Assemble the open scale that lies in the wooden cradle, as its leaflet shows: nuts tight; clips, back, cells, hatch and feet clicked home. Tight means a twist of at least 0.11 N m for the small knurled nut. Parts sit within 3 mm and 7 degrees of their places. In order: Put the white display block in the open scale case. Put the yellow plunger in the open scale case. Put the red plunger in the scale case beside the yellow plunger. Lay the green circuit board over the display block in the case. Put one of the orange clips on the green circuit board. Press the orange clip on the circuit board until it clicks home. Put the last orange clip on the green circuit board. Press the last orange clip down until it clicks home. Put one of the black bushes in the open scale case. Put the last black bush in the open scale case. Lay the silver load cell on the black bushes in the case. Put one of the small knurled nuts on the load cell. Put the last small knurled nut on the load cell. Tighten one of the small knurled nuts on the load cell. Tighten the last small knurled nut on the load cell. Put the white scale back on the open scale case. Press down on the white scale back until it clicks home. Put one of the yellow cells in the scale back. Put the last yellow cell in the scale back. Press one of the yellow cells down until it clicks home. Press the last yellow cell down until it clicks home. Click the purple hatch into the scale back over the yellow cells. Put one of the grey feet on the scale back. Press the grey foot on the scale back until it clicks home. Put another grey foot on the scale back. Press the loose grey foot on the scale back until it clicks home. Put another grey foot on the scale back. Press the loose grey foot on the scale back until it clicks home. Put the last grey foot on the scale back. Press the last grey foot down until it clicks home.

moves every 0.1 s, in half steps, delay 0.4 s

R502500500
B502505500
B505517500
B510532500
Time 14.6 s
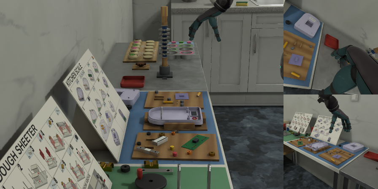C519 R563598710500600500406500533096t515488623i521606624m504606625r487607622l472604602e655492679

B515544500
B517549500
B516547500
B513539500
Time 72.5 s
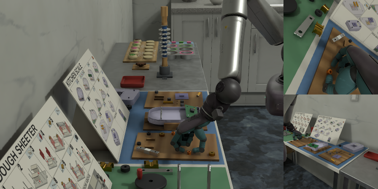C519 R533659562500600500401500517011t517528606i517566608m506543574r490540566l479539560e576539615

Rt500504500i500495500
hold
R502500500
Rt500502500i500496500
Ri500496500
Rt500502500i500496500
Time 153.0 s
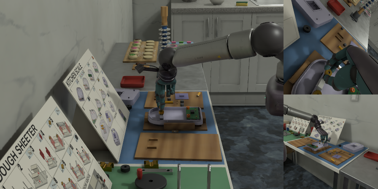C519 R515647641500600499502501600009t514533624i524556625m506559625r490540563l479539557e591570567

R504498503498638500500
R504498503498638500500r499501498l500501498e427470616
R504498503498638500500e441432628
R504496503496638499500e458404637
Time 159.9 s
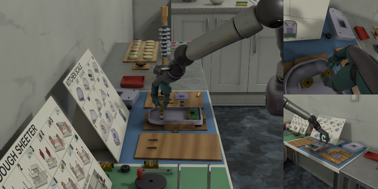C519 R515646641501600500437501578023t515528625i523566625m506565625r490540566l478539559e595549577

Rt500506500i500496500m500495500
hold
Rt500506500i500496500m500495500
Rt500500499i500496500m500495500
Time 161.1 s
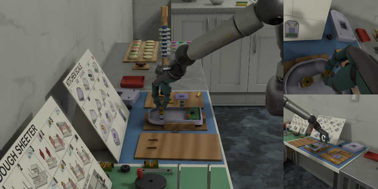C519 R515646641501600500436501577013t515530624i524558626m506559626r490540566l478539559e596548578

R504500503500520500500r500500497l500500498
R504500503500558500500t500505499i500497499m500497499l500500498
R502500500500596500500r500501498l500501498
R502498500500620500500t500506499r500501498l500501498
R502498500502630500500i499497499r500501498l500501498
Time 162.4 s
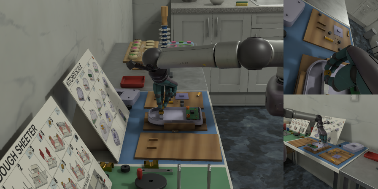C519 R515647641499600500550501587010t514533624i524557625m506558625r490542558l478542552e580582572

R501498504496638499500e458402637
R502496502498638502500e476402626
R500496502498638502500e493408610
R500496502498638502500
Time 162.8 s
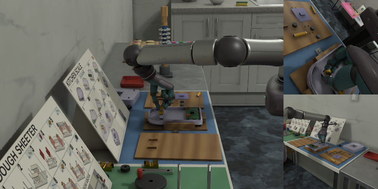C519 R515647641499600501597501526010t515532624i524557625m506557625r490543557l478541552e566582589

R500496502498638502500
R502496502498638502500
R502496502498638502500
R502496502499638504500
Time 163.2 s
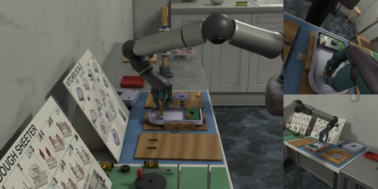C519 R515647641500600501586501450010t514532624i524556625m506558625r490543557l478541552e561566609

R502496502499638504500
R501496504500640502500
R501496504500640502500t504507499r500501499l501500499
R501496504500640502500
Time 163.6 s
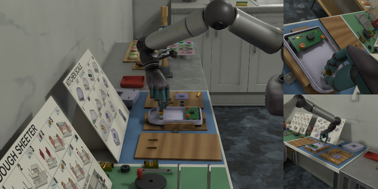C519 R515647641501600501525501403010t514532624i524556625m506558625r490543557l478541552e563557614

R503496505502638502500
R503498505502638502500e578470417
R506498503502638502500e580486405
R506498503502630502500e576502405
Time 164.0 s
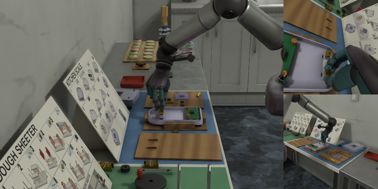C519 R515647641501600500449501414010t515532624i524557625m506558625r490543556l478541551e571548609

R506496503502610502500
R506498503502592502500t501507497i499495498m500497499e550508443
R504498503502578502500e537520445
R502496502502562502500e528536440
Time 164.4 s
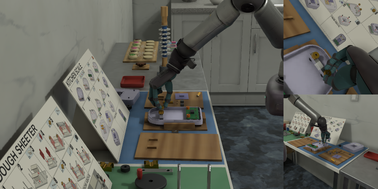C519 R515647641502600500403501476010t516532624i524557625m506557625r490543556l478541551e583542596

R502496502502540502500
hold
Rt501503500i499496499m500498499
Rr500499501l500500501
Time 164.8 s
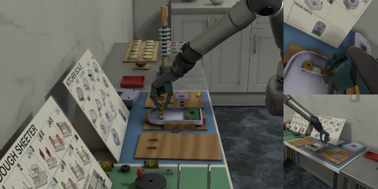C519 R515647641501600499406502533009t516533624i524558625m506558625r490543556l478541551e592543585

Rr500499502l500500502
Ri499497499
Rt500501500i500499500m500499500r500500499l500500499
Rt500499500i500501500m500501500l500500499
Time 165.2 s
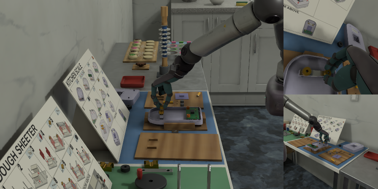C519 R515647641500600499413501549010t516532624i524557625m506558625r490543556l478541551e594547579

Rt500497500i500503500m500503500r500501499
Rt500495500i500505500m500505500
R502498500
R502498500t500499500i500505500m500505500r500499501l501500501
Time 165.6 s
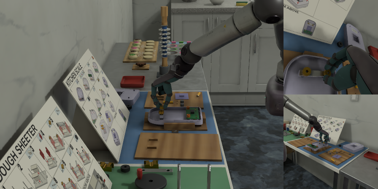C519 R515647641500600500413500549011t516532624i524558625m506558625r490542557l478541552e594547579

Rr500498504l501498503
Rr499500504l501498503
Rr499499504l500499505
R502498500500498500500t499500500
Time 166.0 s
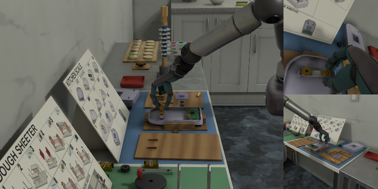C519 R515647641500600500413500549021t516527624i524562625m506563625r490543557l478541551e594547579

R502500500500480498500r500500502l500500504e493482521
R504500501500458498500r500500502l500500502e484474536
R504498503500440500500r500500502
R502496502500430502500r500500502l501500501e469486544
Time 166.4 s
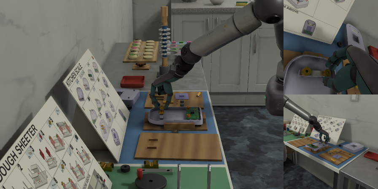C519 R515646641500600500413500549023t516528624i524565625m506566625r490542561l478539556e594547579

R500496502500408502500r500500502
R500498502500388502500r500499501
R500496502500372502500r500499501e424510581
R502496502500364502500
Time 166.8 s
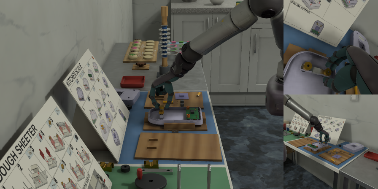C519 R515647641502600500404502527023t515528624i524565625m506566625r490541564l478539559e592544584

R504498503498362502500
R506498503498362500500e425538579
R506498503498362500500
R506498503498362498500
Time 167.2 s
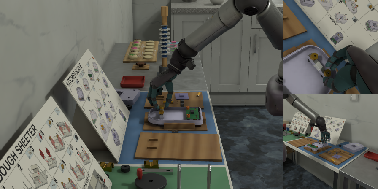C519 R515647641501600501406501465023t515528624i524565625m506566625r490541566l479539559e583544594

R506500503500362498500
R505500505500364498500
R504500503500364498500
R504498503500364498500e469556505
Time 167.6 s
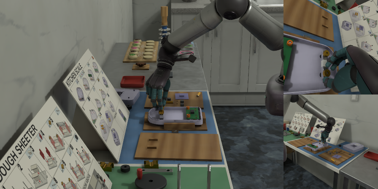C519 R515646641499600501460501409023t515528624i524565625m506566625r490540566l479539559e571549607

R502498502500364498500
R502498502500364498500
R502498500500364498500
R502500500500364498500e509528443
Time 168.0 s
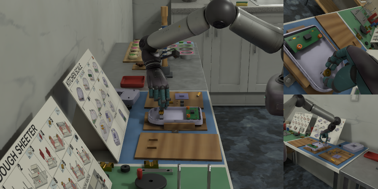C519 R515646641499600501537501407023t515528624i524565625m506566625r490540566l479539559e563557614

R502498500500364500500e522520423
R500498500500364500500
R502498500500364498500e551510397
R502498500500362498500e567528375
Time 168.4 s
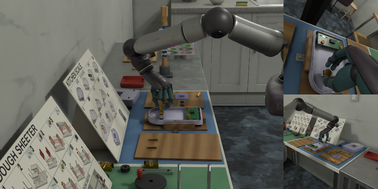C519 R515646641499600501592501461023t515528624i524565625m506566625r490540566l479539559e561564610

R502500500502362500500e582550357
R502496500502362500500e595556359
R502494500502364502500e600544378
R502492502502364502500
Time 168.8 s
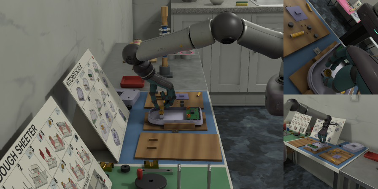C519 R515647641499600499593501537023t515528624i524565625m506566625r490540566l479539559e566566597

R502494502502364502500e595462440
R504494503502364502500e582434469
R504496503501366504500
R505498505501374504500
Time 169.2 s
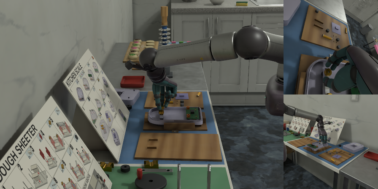C519 R515647641501600498539501592023t515528624i524565625m506566625r490540566l479539559e580573575

R505496505503408505500
R505496505503448505500
hold
hold
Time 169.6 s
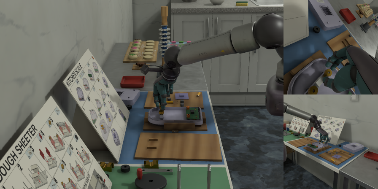C519 R515647641502600498462503592023t515528624i524565625m506566625r490540566l479539559e593564569

R502498500
hold
Rt500505500i499495500m500495500
hold
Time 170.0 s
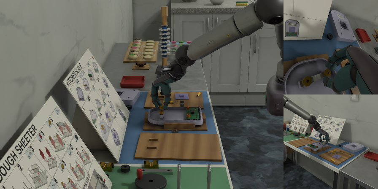C519 R515647641501600500435501576023t515528624i524565625m506566625r490540566l479539559e595548578

Rt500505500i500495500m500495500
Rt501500500i500495500m500495500
Rt500499500i500495500m500495500
Ri500498500m500495500
Rt500506499i500498499m500499499
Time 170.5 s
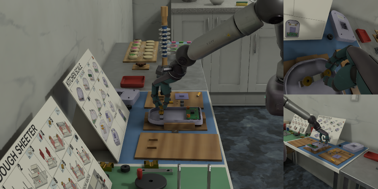C519 R515647641501600500435500576016t515531625i524562625m506562625r490540566l479539559e595548578

Rt501511497i499497498m500498498r500500498l500500498
Rt501509498m500499499r500500497
Rt501507498i499497499m500498499r500500497l501500497
R504500503500514500500r500500497
R504500503498552500500r500500497l501500498
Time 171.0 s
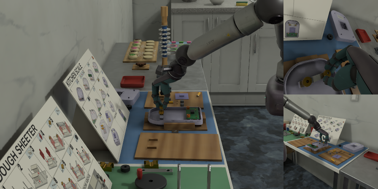C519 R515647641501600500435500576012t515531625i524558626m506558626r490540566l479539559e595548578

R502498502500588500500l500500498
R502498500500616500500
R502498500502628500500t501507498m500497498r500501498l500501498
R502498502502634500500t502508498i499496499m500496498
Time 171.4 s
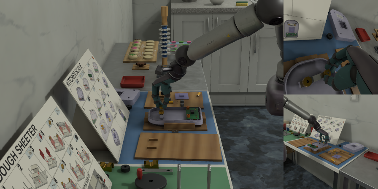C519 R515647641501600500438501579011t515532624i524558625m506559625r490540562l479539556e596548577

R502498502502636500500t502509498m500495498r500501498l500501498
R502498502500638500500r500501498l500501498
R504498503500638500500
R504498503498638500500r500501498
